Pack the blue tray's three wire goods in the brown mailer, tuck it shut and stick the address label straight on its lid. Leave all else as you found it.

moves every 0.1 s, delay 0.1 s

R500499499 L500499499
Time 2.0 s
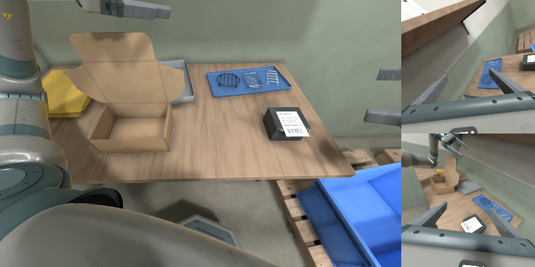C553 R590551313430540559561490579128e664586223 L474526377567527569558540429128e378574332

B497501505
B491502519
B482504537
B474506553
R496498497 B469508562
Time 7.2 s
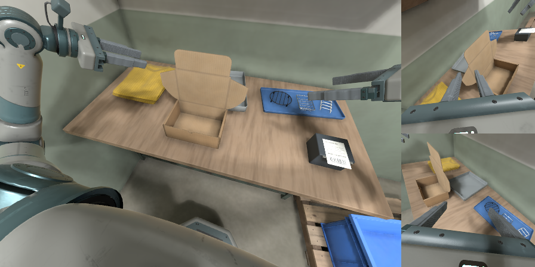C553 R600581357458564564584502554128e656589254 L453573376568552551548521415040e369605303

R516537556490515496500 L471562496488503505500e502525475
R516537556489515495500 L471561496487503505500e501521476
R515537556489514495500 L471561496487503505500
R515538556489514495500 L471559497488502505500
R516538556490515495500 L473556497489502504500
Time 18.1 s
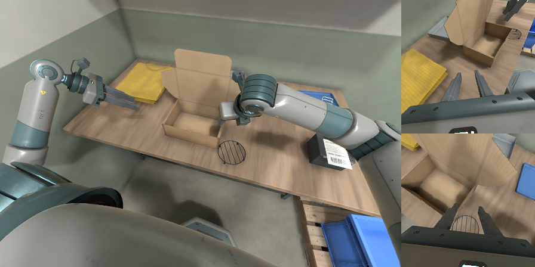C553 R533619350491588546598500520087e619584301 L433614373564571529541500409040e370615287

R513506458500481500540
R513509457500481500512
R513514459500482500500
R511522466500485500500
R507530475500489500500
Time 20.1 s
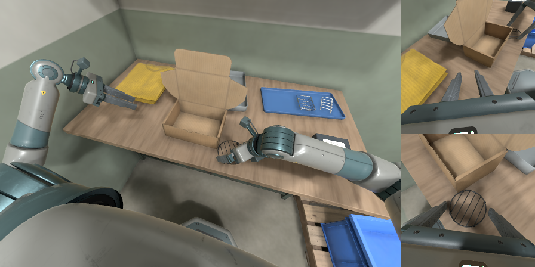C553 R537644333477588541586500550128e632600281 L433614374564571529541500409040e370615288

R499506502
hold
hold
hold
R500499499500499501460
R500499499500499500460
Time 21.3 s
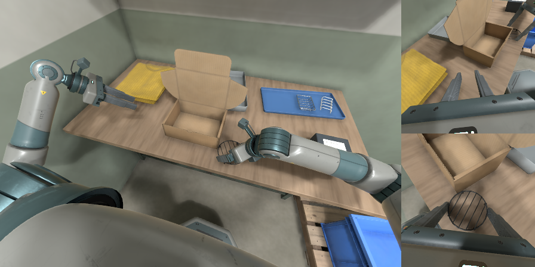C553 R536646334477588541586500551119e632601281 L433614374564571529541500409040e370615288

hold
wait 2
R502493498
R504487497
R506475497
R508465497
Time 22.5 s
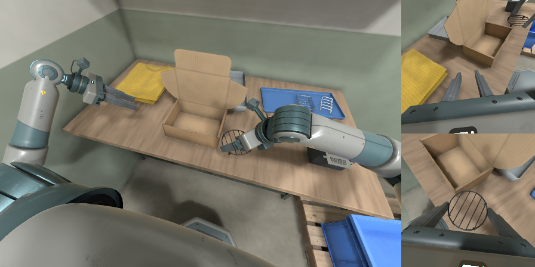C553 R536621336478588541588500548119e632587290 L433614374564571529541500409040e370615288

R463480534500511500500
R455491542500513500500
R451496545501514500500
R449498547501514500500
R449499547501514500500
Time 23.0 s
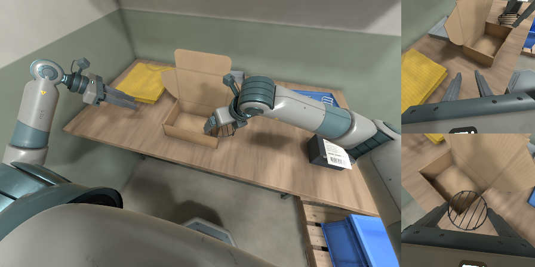C553 R519618351485589543594500533119e609583306 L433614374564571529541500409040e370615287

R450499545501514501500
R454499542502513501500
R462499535502511500500
R471498527502509500500
R483498516
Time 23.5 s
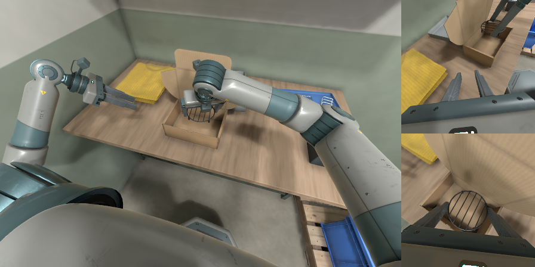C553 R500618368494589546599499515119e585581316 L433614373564571529541500409040e370615287

hold
hold
hold
hold
hold
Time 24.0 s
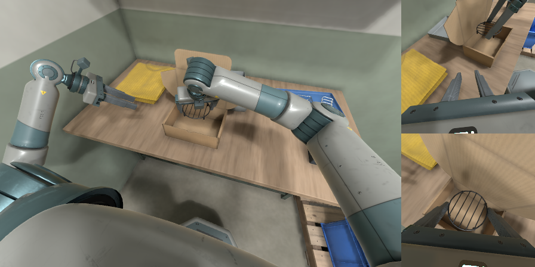C553 R499618370494588547599500514119e582580316 L433614373564571529541500409040e370615287

R500506499
R500513499
R501525499
R502534500
R502542500
R501544500
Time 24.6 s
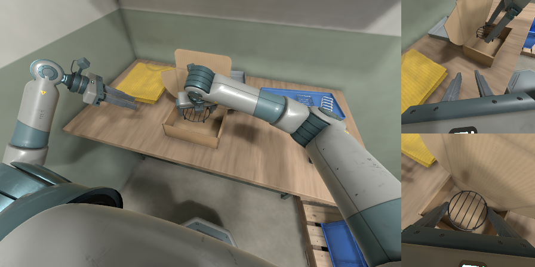C553 R499627370494588547599500514119e583587314 L433614373564571529541500409040e370615287

R500541500
R500535500
R501528499
R501520499
R501514498
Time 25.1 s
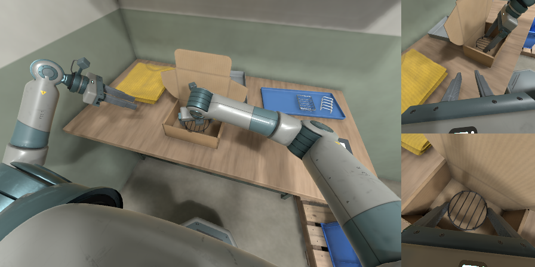C553 R499642370494588547599500514119e583594311 L433614373564571529541500409040e370615287

R501508499
hold
R501500499500501500510
hold
hold
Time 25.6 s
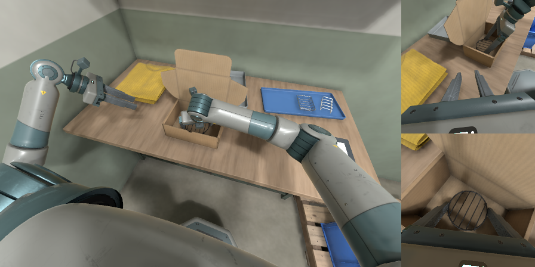C553 R500646370494588547599500513128e583596311 L433614373564571529541500409040e370615287

R500499499
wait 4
R500494498
R501488497
R501477496
R501468495
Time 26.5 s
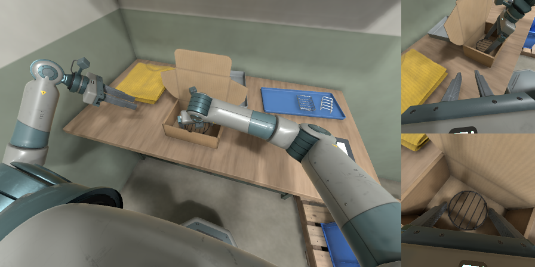C553 R499644370494588547599500513128e583594311 L433614373564571529541500409040e370615287

R501455495
R501447495500500500460
R507445494500501500460
R516452489501502500460
R533467482501503500473
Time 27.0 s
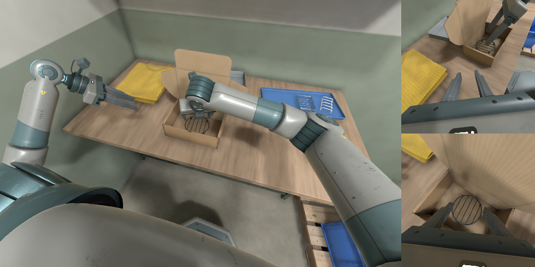C553 R501625368494588547599500513087e585584315 L433614373564571529541500409040e370615287

R547480477502505500500e543483493
R558491472502506499500e555482488
R562495470503507499500e557486483
R564498469503507499500e557492478
R565499470503507499500e559486475
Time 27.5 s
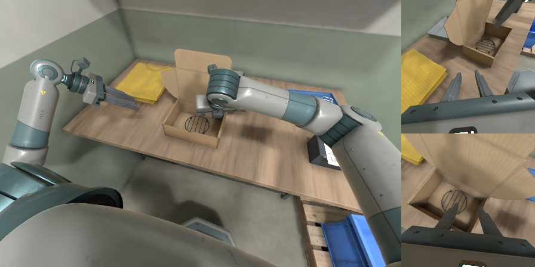C553 R520618359498586550600499505061e605579310 L433614373564571529541500409040e370615287

R568500473502507499500e560484471
R570500478502507499500e560487466
R570500487502507499500e557494462
R569499496502507499500e553497460
R568499507502507499500e547495461
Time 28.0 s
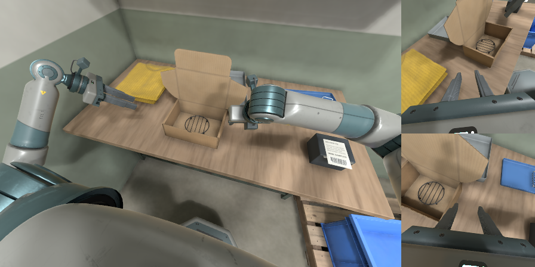C553 R548618351504584554600498496061e630575296 L433614374564571529541500409040e370615288

R568499515503507499500
R568499522503507499500
R567498526503507499500
R567498528503507499500
R566498529503507499500
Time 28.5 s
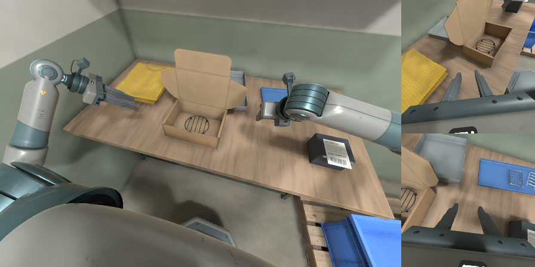C553 R578618360511582556599498485061e645573281 L433614374564571529541500409040e369615288

R566499529504507499500
R565498528504507500500e517495477
R566498528504507500500
R567498528504507499500
R567498529504507499500
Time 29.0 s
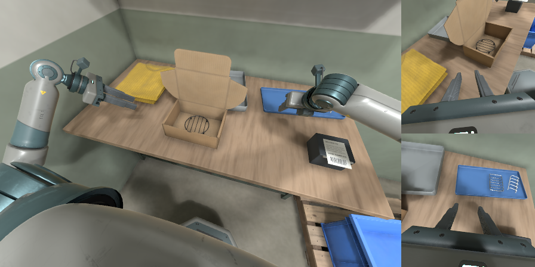C553 R603618371516580558597498476061e652571271 L433614374564571529541500409040e369615288

R567498529504507499500
R567498529503507499500
R566499528503507499500
R566498528503507499500e500496501
R566498528504507499500e499496503
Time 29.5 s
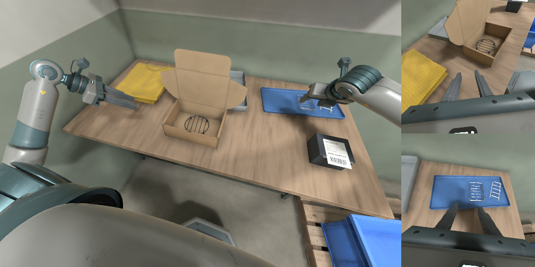C553 R633617385523577559594498465061e654571268 L433614374564571529541500409040e369615288

R565498528504506499500
R563500528504506499500
R559507527504506499500
R555516525504507499500
R548529521503506499500
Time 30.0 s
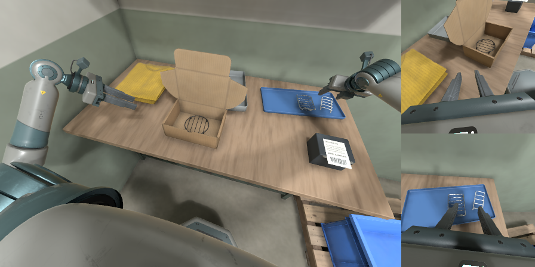C553 R659619397529574561590500457061e652571272 L433614374564571529541500409040e369615288

R539538517503505499500
R529539512502504499500
R519533508502503499500
R510520504
R504510501
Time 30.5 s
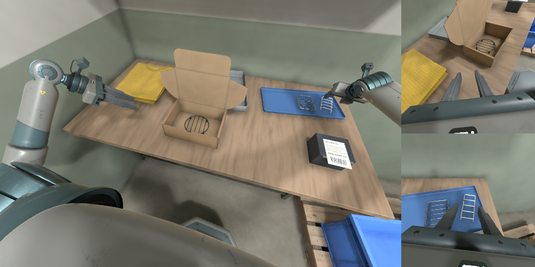C553 R671632403533572561588500452061e647577277 L433614373564571529541500409040e369615287

hold
hold
hold
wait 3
R499499500
hold
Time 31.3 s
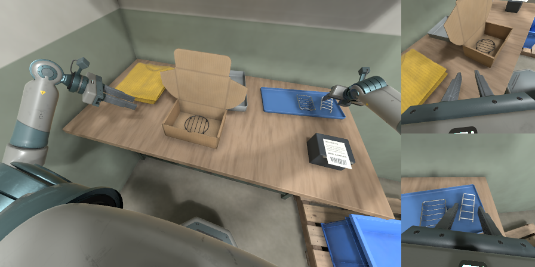C553 R671634403534572561588500452061e646578277 L433614373564571529541500409040e369615287

hold
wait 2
R502503501
R504507505
R506514509
R508517513
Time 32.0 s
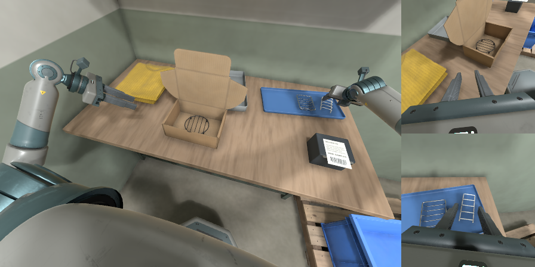C553 R672635404533572561588500452061e645579279 L433614374564571529541500409040e369615288

R508519513
R508517512
R506514509
R505509506
R503505503
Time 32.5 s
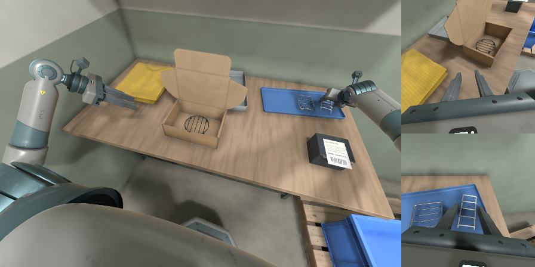C553 R675643410533572561588500452061e638581286 L433614373564571529541500409040e369615287

hold
hold
hold
R500499498500500500492
hold
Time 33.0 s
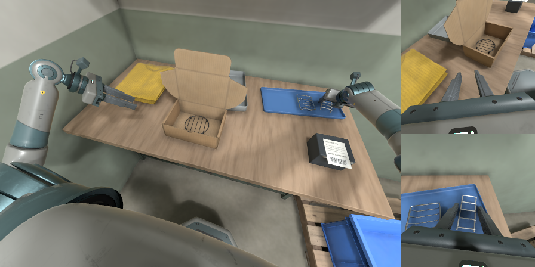C553 R675644411533572561588500452053e637581287 L433614373564571529541500409040e369615287

R500499499500500500492
hold
R500499499
R500499498500500500492
hold
R500499498
hold
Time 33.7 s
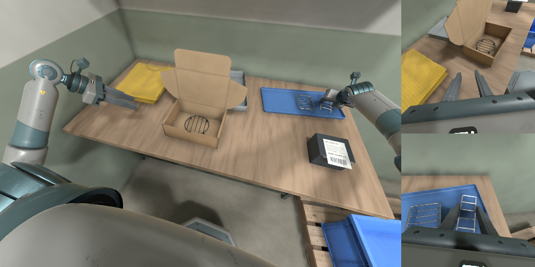C553 R675644411533572561588500452050e637581287 L433614373564571529541500409040e369615287

hold
R500494499
R499487499
R498475498
R494464496500498500500
R488455492500496500500
R480449489500494500500
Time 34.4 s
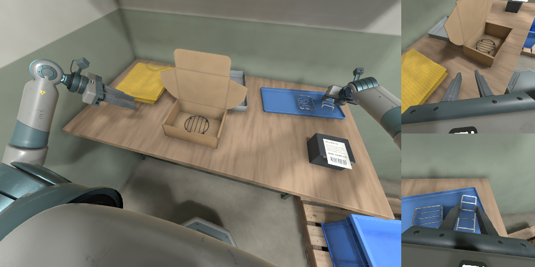C553 R674636410533572561588499453050e641577284 L433614373564571529541500409040e369615287

R471450485500492501500e523478478
R462455481500490501500e523480476
R453467477500489501500
R445481473500488500500
R440491470500487501500
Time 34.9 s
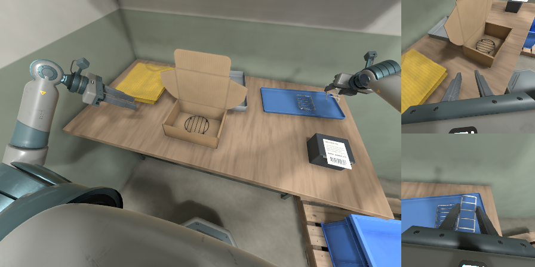C553 R658618402525572565594500465050e651570274 L433614373564571529541500409040e369615287

R437497469500487501500
R435499468500486501500
R433501467499486500500
R433501467499486500500e507501487
R434501467499487501500
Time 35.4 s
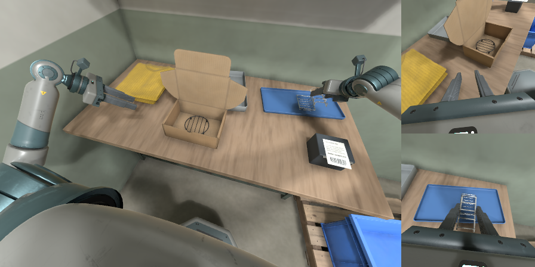C553 R634617391513572569598499481050e656572264 L433614374564571529541500409040e369616287

R434501467500486501500
R433500466500486501500
R433500466500486501500
R433500466500487501500
R435500467500487501500e497503504
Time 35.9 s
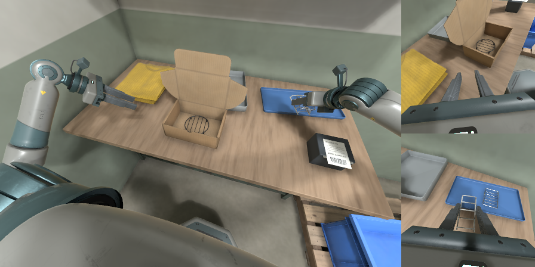C553 R605617376499572570600500502050e657574261 L433614374564571529541500409040e369615288

R435500468500487500500
R434500467499486500500
R434500466499486500500
R435499466499486500500
R435499467500487501500e488507518
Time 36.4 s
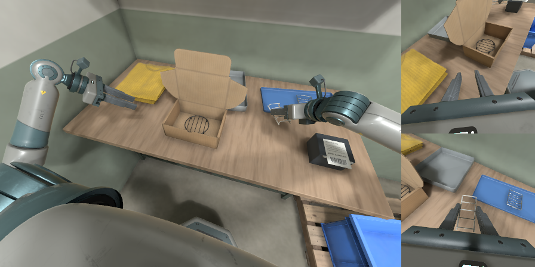C553 R580617364487572568598499519050e655576265 L433614374564571529541500409040e369615288

R434499469500487501500e485506523
R433500471500487501500e480507528
R432500478500487500500e476507534
R432500485500486500500
R432499495500487500500
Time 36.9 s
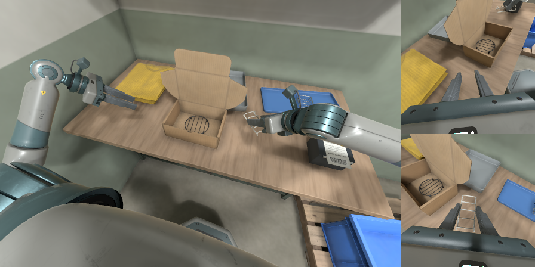C553 R553617352475572565593500537050e646579277 L433614374564571529541500409040e369615288

R433499504500487500500e462505543
R433499514500487500500e457502545
R434499520500487500500e456499543
R435498525500487501500e454497541
R436498526500487501500e453497538
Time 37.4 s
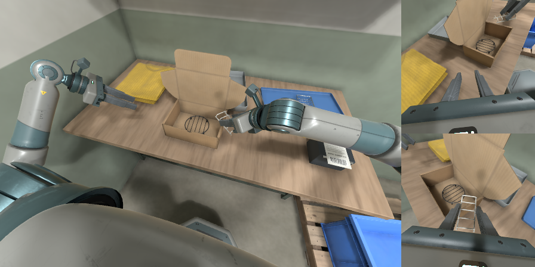C553 R525618356463572559585500553050e629580295 L433614374564571529541500409040e370615287

R438498526500487501500e455496534
R441498525501488500500e454496531
R451498521501490500500e462497524
R463498515501493500500e470497518
R479498508501496501500
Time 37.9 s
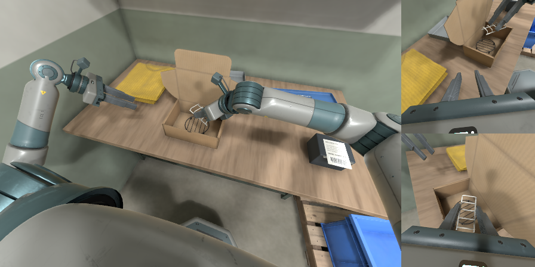C553 R499618367454572551574500568050e611578307 L433614373564571529541500409040e370615287

R491498503
hold
hold
hold
hold
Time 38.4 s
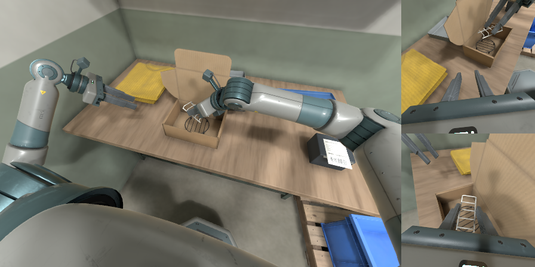C553 R497617368452572551573500569050e610578308 L433614373564571529541500409040e370615288

R501506500
R501514500
R502526502
R502535503
R503540503
R502540502e497523493
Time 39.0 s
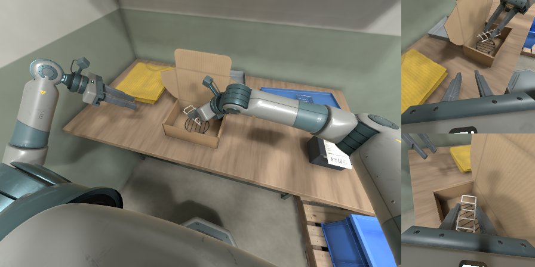C553 R497626369452572550573500569050e609585306 L433614373564571529541500409040e370615288

R502533501
R501526501
R501517499
R501510499
R501505499
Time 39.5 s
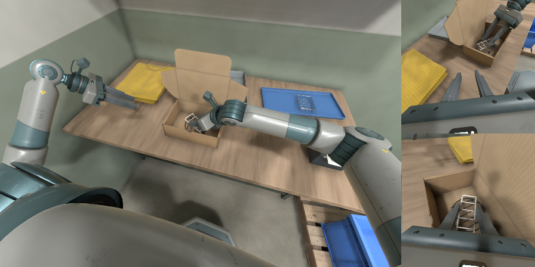C553 R497639370452572551573500569050e609591304 L433614373564571529541500409040e370615287

R500502499500500500516
hold
hold
hold
hold
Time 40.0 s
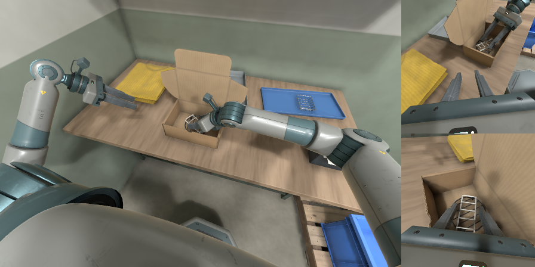C553 R497640370452572551573500569066e608592304 L433614373564571529541500409040e370615287

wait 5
R501498499
hold
hold
R502495497
R503489496
R504479495
R504469495
R503458495e504473508
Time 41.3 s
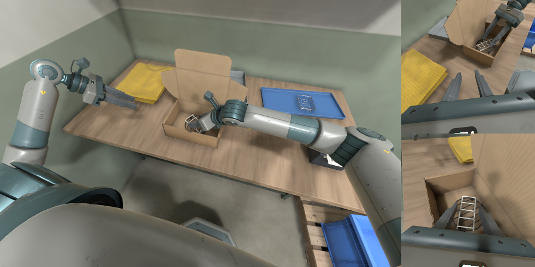C553 R498634369452572551573500569066e610589304 L433614373564571529541500409040e370615287

R503452495500500500534e505468509
R511455491500502500500
R523463487500505500500
R539476480500507500500
R551487475500509500500e539495476
